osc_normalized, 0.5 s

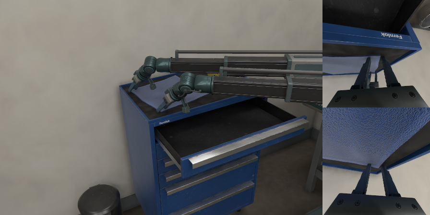R 789 -844 977, 23 -66 -72, 94 33 0, 31. L 744 -556 977, 20 -67 -72, 96 29 0, 32. Camera 1172 467 1568, -34 -82 -47, -91 41 -6

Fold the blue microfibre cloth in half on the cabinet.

[0.000, -0.001, 0.005, -0.003, 0.009, 0.001, 1.00, -0.001, -0.002, 0.000, 0.003, 0.004, 0.001, 0.79]
